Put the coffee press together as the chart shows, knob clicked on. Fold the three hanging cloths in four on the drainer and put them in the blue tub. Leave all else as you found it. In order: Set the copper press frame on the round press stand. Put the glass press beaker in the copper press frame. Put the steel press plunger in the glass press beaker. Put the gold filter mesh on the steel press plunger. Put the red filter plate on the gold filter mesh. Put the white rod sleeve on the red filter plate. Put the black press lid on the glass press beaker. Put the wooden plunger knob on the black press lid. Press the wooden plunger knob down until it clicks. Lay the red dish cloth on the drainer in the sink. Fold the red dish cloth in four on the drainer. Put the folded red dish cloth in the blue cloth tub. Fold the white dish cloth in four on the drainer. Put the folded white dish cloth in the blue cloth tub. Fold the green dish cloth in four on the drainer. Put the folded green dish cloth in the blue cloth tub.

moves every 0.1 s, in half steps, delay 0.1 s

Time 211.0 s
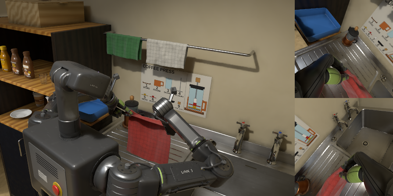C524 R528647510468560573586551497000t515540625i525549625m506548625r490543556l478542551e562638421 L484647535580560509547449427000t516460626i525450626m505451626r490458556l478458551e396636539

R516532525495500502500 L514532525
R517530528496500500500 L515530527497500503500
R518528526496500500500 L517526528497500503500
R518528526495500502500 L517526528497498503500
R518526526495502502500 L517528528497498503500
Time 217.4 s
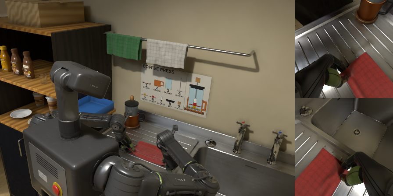C524 R532702513464577553581554476015t515531624i524560626m506562625r490541562l479539558e556658423 L486702539564577496561446442016t515469625i524438626m506437625r490459562l479461558e397656534

R505494493m500504500r500500502 L496494500t500502500i500498499l500500501
R507494494m500502500r500500502 L493494502r500500502
R509494493r500500502 L490494503r500500502
R510494491m500499500 L485494505
R513494488r500499501 L483494506m500501500r500501501
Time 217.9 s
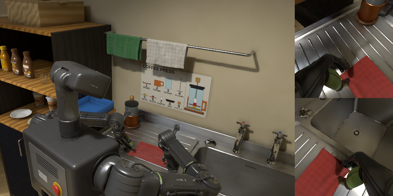C524 R534701512464577553581554476025t515527624i523566625m506567625r490541565l479539559e557657421 L484701541564577496561446442025t515473625i524434625m506433625r490459565l479461559e394655534

R518494488r500499501 L480494507
R522492487 L479492511
R523488485 L479488511
R524484483 L476484512
R524480483 L477482510
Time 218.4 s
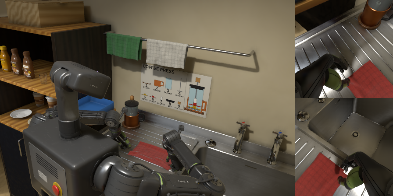C524 R539699509464577553581554476024t515527624i523566625m506566625r490540566l479539559e559655416 L478699544564577496561446442024t515473625i524434625m506434625r490460566l479461559e388653534

R521476485 L477476510
R518472488 L479470509
R515472489 L484470507
R510476491 L490476505
R504484495 L496484500
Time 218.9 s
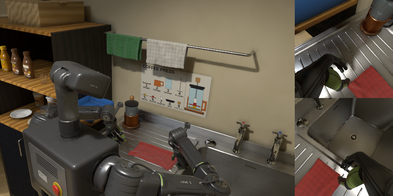C524 R544693506464577553581554476024t515527624i523566625m506566625r490540566l479539559e562652413 L473692547564577496561446442024t515473625i524434625m506434625r490460566l479461559e383649533

L498494499
R501498498
hold
hold
hold
L503496497503506503500t500512500i500488500m500488500
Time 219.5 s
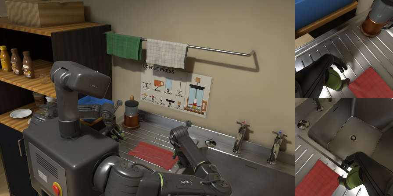C524 R545692505464577553581554476024t515527624i523566625m506566625r490540566l479539559e562651413 L472691547564577496561446442024t515473625i524434625m506434625r490460566l479461559e383649533

L508494497506512507500t500516500i500484500m500484500e510492506
L510492497508518507500t500513500
L512492496507520509500
L512492496508524512500m500498500
L515490495510528513500
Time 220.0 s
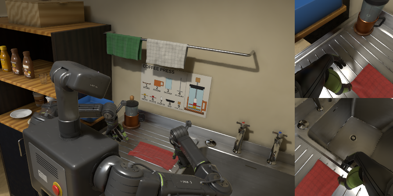C524 R545692505464577553581554476024t515527624i523566625m506566625r490540566l479539559e562651413 L475690547556582490554455429055t515489625i524418625m506418625r490460566l479461559e387647535

L515490495513528511500
L515490495513528511500
L517490496512530513500
L517492494512530513500
L517490494512528513500
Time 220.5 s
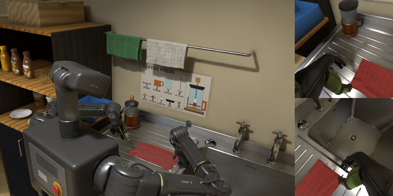C524 R545692505464577553581554476024t515527624i523566625m506566625r490540566l479539559e562651413 L479689546542590486536470412056t515489625i524418625m506418625r490460566l479461559e393646536

L516490493512528513500
L515490495512530513500
L517490496512530513500
L517492496512528513500e526482506
L516490493512528513500e524484505
